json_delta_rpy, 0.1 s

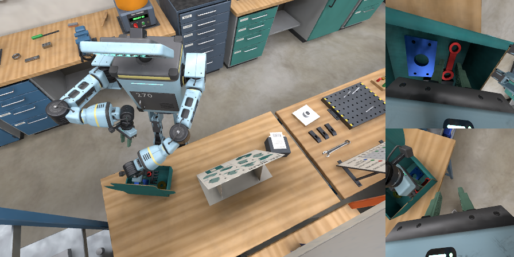R 345 -137 179, 39 -24 -89, -50 -87 2, 40. L 475 -44 19, -18 0 -98, -98 -2 18, 27. Base. Camera 766 335 1151, -49 -8 -87, -10 99 -4

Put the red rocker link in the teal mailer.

{"left": {"position": {"x": 0.0, "y": -0.2, "z": 1.1}}}
